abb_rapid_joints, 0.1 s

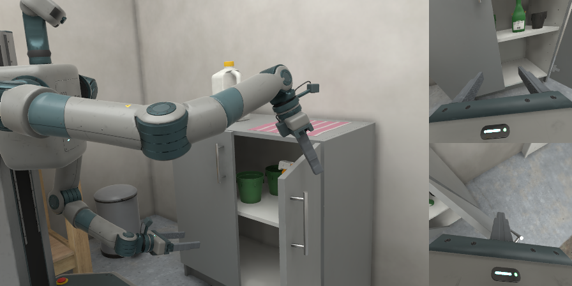R joints 81 28 -69 76 -118 85 40, 826 -193 787, 41 3 -91, 7 -100 0, 0. L joints -19 2 -31 93 92 65 99, 432 208 407, 79 55 -26, 57 -82 0, 101. Torso joints 490. Camera 573 -1174 1084, -1 98 -21, 100 0 -6
T_ROB_R: MoveAbsJ [80.7,27.5,-69.3,75.5,-118.3,84.7,39.6], vmax, fine, tool0;
T_ROB_R: g_MoveTo 0.0;
T_ROB_L: MoveAbsJ [-18.7,2.3,-31.0,92.7,91.8,64.6,99.3], vmax, fine, tool0;
T_ROB_L: g_MoveTo 101.3;
Set_torso [489.6];

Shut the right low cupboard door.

T_ROB_R: MoveAbsJ [78.5,30.1,-69.5,86.4,-119.1,85.9,44.9], vmax, fine, tool0;
T_ROB_R: g_MoveTo 0.2;
